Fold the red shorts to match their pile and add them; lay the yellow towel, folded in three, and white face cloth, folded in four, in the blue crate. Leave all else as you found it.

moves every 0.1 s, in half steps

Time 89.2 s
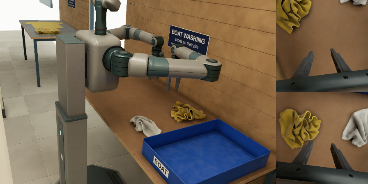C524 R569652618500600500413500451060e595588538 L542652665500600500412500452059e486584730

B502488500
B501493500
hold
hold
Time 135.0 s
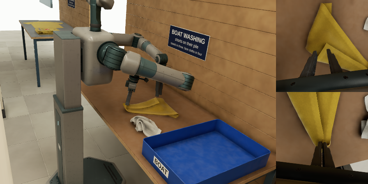C524 R497690632483598501498500400004e576621582 L552679653502600498445500416033e505597726

L488526470505490507500
L491516483503494504500
hold
hold
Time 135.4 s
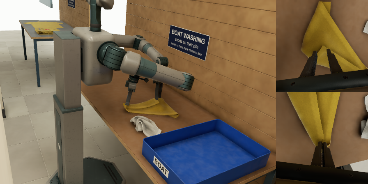C524 R497690632482598501498500400004e576621582 L551682650500600500449500414033e508600721

hold
hold
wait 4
L496508501
L494520501
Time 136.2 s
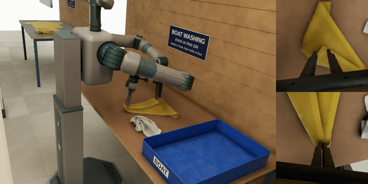C524 R497690632482598501498500400004e576621582 L551682650500600500448500414033e508600721

L492534501500502500500e498520498
L492542501e498520498
L492546499500502500500
L492544499500502500500
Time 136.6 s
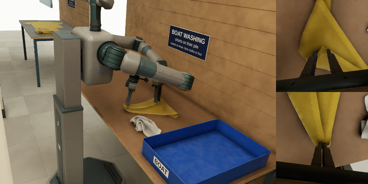C524 R497690632483598501498500400004e576621582 L550690650500600500448500415033e508603721

L492534499
L494526501
hold
hold
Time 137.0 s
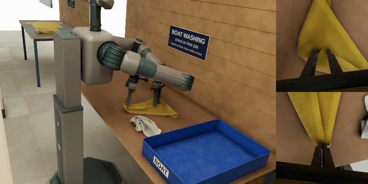C524 R497690632482598501498500400004e576621582 L549695650500600500447500415033e507607721

hold
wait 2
L498500498498500500492
hold
hold
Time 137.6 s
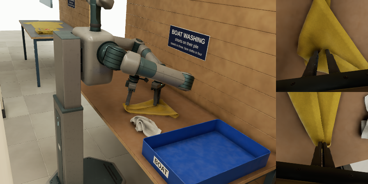C524 R497690632482598501498500400004e576621582 L549695650500600500447500415025e507607721

L496498501500500500500
L496498501500500500493
L498500500
L498500500500500500492
